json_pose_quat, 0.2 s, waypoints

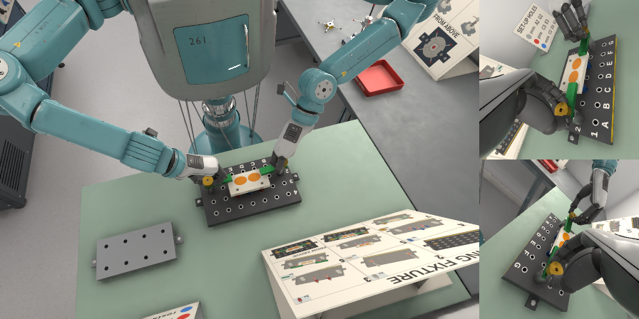R 453 -109 89, 0 -1 -100, 10 100 -1, 20, tips 16 29 124, 24 64 125, 7 65 125. L 452 101 89, 0 1 -100, -70 71 1, 20, tips 14 -29 124, 24 -63 126, 7 -65 125. Base. Camera 777 -79 719, -50 9 -86, 26 97 -4
{"right": {"position": [0.453, -0.109, 0.089], "rotation": [0.001, 0.048, 0.999, -0.006], "gripper": 0.020, "thumb": [0.016, 0.029, 0.124], "index": [0.024, 0.064, 0.125], "middle": [0.007, 0.065, 0.125]}, "left": {"position": [0.452, 0.101, 0.089], "rotation": [0.001, 0.379, -0.925, -0.003], "gripper": 0.020, "thumb": [0.014, -0.029, 0.124], "index": [0.024, -0.063, 0.126], "middle": [0.007, -0.065, 0.125]}, "base": [0.000, 0.000, 0.000]}

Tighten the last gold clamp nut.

{"right": {"rotation": [0.002, 0.178, 0.984, 0.000], "gripper": 0.006, "thumb": [0.018, 0.051, 0.116], "index": [0.022, 0.054, 0.122], "middle": [0.006, 0.053, 0.120]}, "left": {"position": [0.453, 0.101, 0.089], "rotation": [0.000, 0.260, -0.966, -0.003], "gripper": 0.005, "thumb": [0.017, -0.050, 0.117], "index": [0.022, -0.050, 0.121], "middle": [0.006, -0.054, 0.121]}}
